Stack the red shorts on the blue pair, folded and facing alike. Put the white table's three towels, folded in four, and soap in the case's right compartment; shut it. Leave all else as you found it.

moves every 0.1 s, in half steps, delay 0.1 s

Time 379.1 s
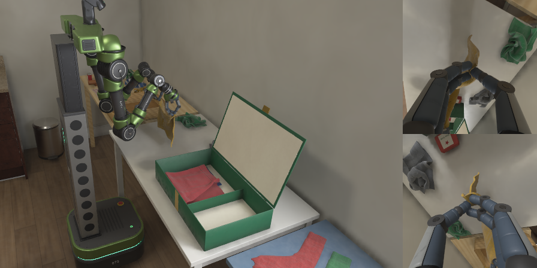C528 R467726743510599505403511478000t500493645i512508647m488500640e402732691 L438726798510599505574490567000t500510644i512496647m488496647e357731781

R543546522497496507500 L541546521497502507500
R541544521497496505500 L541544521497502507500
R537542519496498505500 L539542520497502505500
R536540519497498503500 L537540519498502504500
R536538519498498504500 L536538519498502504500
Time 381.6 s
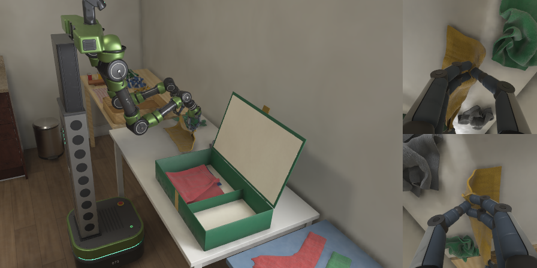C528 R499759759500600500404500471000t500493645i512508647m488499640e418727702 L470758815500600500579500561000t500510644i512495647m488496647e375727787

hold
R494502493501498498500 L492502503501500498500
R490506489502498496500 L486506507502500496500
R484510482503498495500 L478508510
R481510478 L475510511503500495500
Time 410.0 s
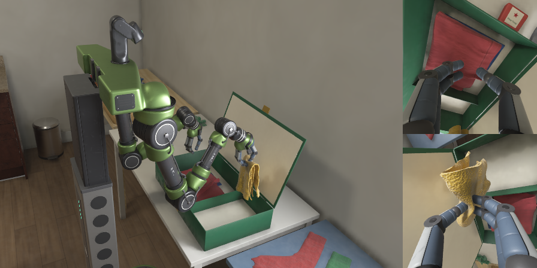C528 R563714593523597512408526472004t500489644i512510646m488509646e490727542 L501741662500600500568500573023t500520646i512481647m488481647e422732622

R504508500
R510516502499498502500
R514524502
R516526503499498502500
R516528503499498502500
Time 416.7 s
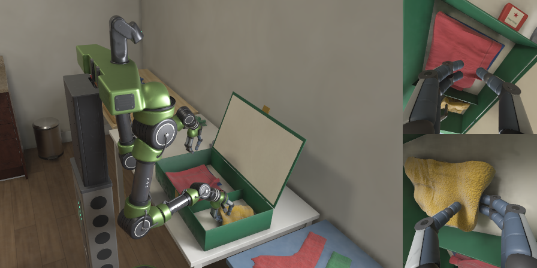C528 R541783579528595514414531460028t500477644i512523646m488523646e449729504 L501741662500600500568500573023t500520646i512481647m488481647e422732622

Rt500499501m500500501
Ri500501501
hold
Rt500499501
Rt500498501
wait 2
R485488493498502504500
R473478488497504507500m500501500
R468466483495506511500
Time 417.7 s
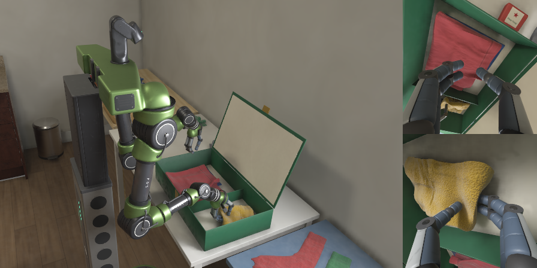C528 R541783579527595514414531460027t500477645i512521646m488521646e449729504 L501741662500600500568500573023t500520646i512481647m488481647e422732622

R472460485493508515500t500496501i500505501m500505501
R483448488495510515500t500495501i500506501m500506501
R491438491495512515500
R496426489494512517500
R499418488494514517500m500501500
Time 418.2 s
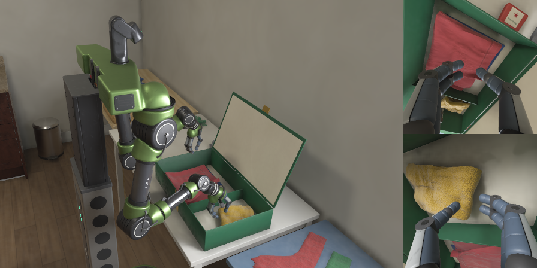C528 R536774576519598510409521464036t500473646i512526647m488526647e449729503 L501741662500600500568500573023t500520646i512481647m488481647e422732622

R503414488494514517500
R506416487493516515500
R514420484494516513500
R523424484495516511500
R530430483495516511500
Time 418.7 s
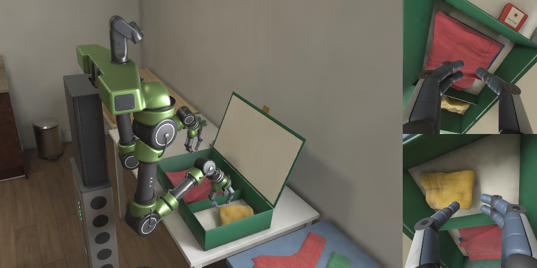C528 R536757574509600504404510473037t500472646i512527647m488527647e455731511 L501741662500600500568500573023t500520646i512481647m488481647e422732622

R535434481496514509500
R537442482497514507500
R539448482497512507500
R538454484497512507500
R535460485498510505500
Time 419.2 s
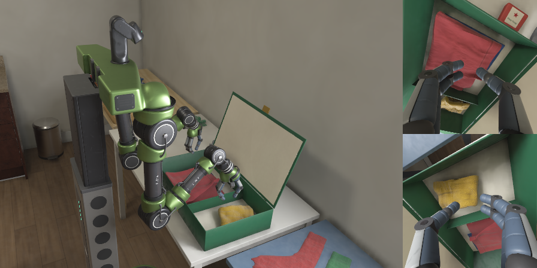C528 R544744570503600501401503483037t500472646i512527647m488527647e466733521 L501741662500600500568500573023t500520646i512481647m488481647e422732622

R525472489
hold
R503494497
hold
hold
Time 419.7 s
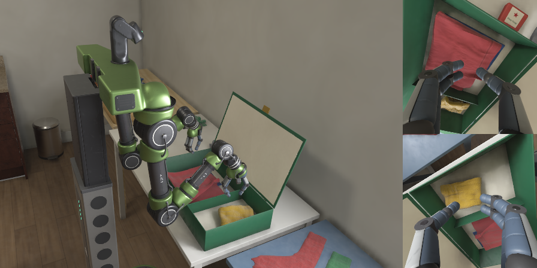C528 R549739568500600500401500488037t500472646i512527647m488527647e473732526 L501741662500600500568500573023t500520646i512481647m488481647e422732622

hold
B500502500
B501506500
B501512500
B502519500
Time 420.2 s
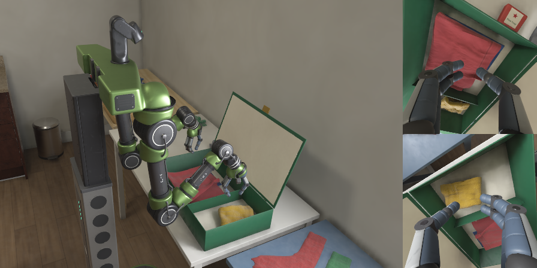C528 R548739569500600500401500488037t500472646i512527647m488527647e473732527 L501741663500600501568500573023t500520646i512481647m488481647e422732623

B502526500
B504533500
B504539500
B505545500
B505549500
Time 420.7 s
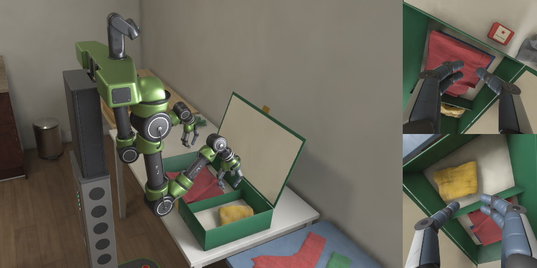C528 R542739584500600500401500488037t500472646i512527647m488527647e467732540 L495741679500600500568500573023t500520646i512481647m488481647e417732636

B505554500
B506559500
B506563500
B507566500
B507569500
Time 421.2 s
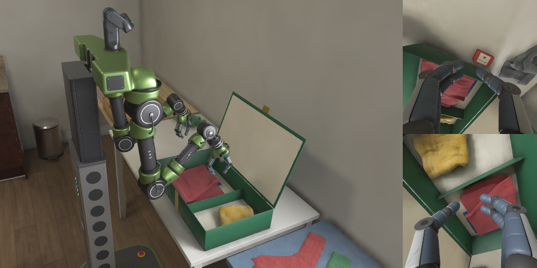C528 R531739612500600500401500488037t500472646i512527647m488527647e457732567 L484741707500600500568500573023t500520646i512481647m488481647e406732663

B508572500
B507573500
B507574500
B507574500
B508574500
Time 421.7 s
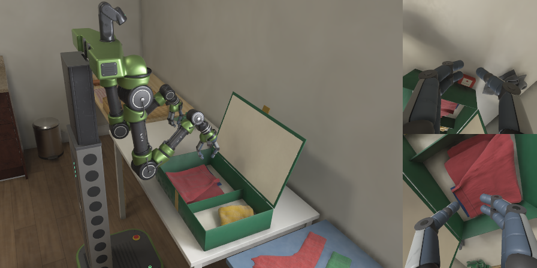C528 R517739648500600500401500488037t500472646i512527647m488527647e443732602 L470741742500600500568500573023t500520646i512481647m488481647e392732698

B508573500
B508572500
B507570500
B506568500
B506565501
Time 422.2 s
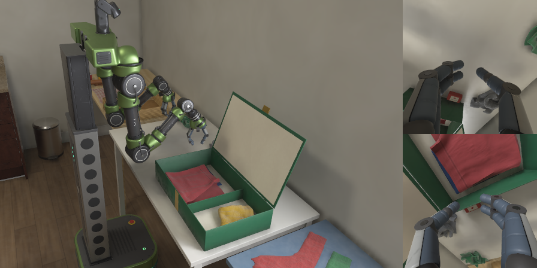C528 R504739684500600500401500488037t500472646i512527647m488527647e429732637 L456741778500600500568500573023t500520646i512481647m488481647e379732734

B506561501
B506556500
B505551499
B505546500
B504540500
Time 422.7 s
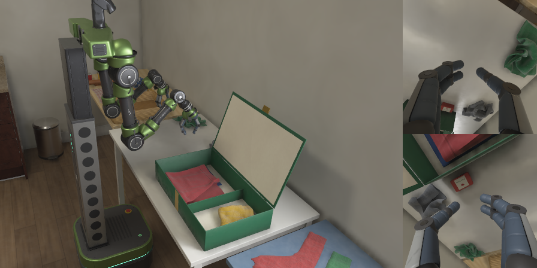C528 R492739712500600500401500488037t500472646i512527647m488527647e417732666 L445741806500600500568500573023t500520646i512481647m488481647e367732763

B504534500
B503528500
B502522500
B501516500
B501509500
